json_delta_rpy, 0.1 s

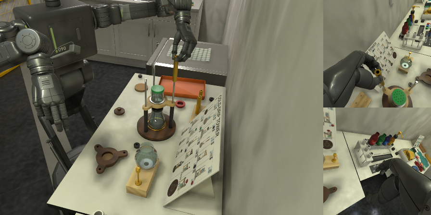R 480 -267 342, 0 0 -100, 94 -34 0, 69, tips 16 5 124, 21 90 125, 4 89 125, -10 40 66, -21 39 60. L 514 214 396, -7 -42 -91, -98 20 -1, 10, tips 15 -37 124, 23 -62 124, 5 -62 122, -10 -40 66, -21 -39 60. Base. Camera 1048 -465 803, -52 60 -61, 73 68 4

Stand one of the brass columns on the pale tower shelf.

{"left": {"position": {"x": 0.3, "y": 0.3, "z": -17.5}, "grip": 0.00}}
